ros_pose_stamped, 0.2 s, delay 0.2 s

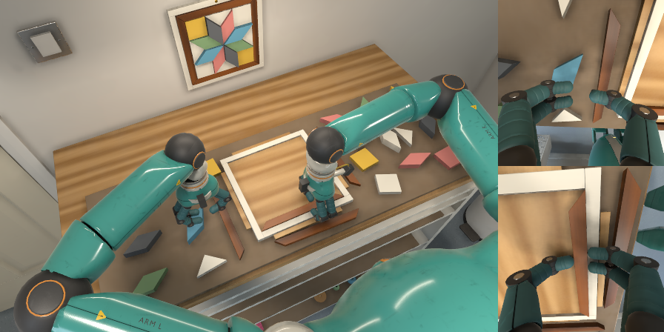R 384 -1 24, -1 0 -100, -100 0 1, 18, tips 0 -18 130, 12 17 131, -12 17 131. L 450 254 65, -1 1 -100, 0 -100 -1, 21, tips 0 20 129, 12 -18 131, -12 -18 131. Base. Camera 42 270 778, 56 -18 -81, -39 -92 -6
right_pose: {position: {x: 0.3843, y: -0.0007, z: 0.0241}, orientation: {x: 0.708, y: -0.707, z: -0.003, w: 0.002}}
right_gripper: {position: 0.0184}
right_thumb: {thumb_x: 0.0000, thumb_y: -0.0184, thumb_z: 0.1299}
right_index: {index_x: 0.0115, index_y: 0.0172, index_z: 0.1309}
right_middle: {middle_x: -0.0115, middle_y: 0.0171, middle_z: 0.1308}
left_pose: {position: {x: 0.4501, y: 0.2544, z: 0.0646}, orientation: {x: -1.000, y: 0.000, z: 0.003, w: 0.003}}
left_gripper: {position: 0.0213}
left_thumb: {thumb_x: 0.0000, thumb_y: 0.0200, thumb_z: 0.1295}
left_index: {index_x: 0.0115, index_y: -0.0184, index_z: 0.1306}
left_middle: {middle_x: -0.0115, middle_y: -0.0184, middle_z: 0.1306}
base: {forward: 0.0000, left: 0.0000, turn_left: 0.000}

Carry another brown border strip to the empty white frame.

right_pose: {position: {x: 0.3843, y: -0.0008, z: 0.0335}, orientation: {x: 0.711, y: -0.704, z: -0.003, w: 0.003}}
right_gripper: {position: 0.0224}
right_thumb: {thumb_x: 0.0000, thumb_y: -0.0216, thumb_z: 0.1299}
right_index: {index_x: 0.0115, index_y: 0.0204, index_z: 0.1309}
right_middle: {middle_x: -0.0115, middle_y: 0.0205, middle_z: 0.1308}
left_pose: {position: {x: 0.4508, y: 0.2523, z: 0.0646}, orientation: {x: -1.000, y: 0.000, z: 0.003, w: 0.003}}
left_gripper: {position: 0.0208}
left_thumb: {thumb_x: 0.0000, thumb_y: 0.0207, thumb_z: 0.1291}
left_index: {index_x: 0.0115, index_y: -0.0183, index_z: 0.1307}
left_middle: {middle_x: -0.0115, middle_y: -0.0183, middle_z: 0.1307}
base: {forward: 0.0000, left: 0.0001, turn_left: 0.000}
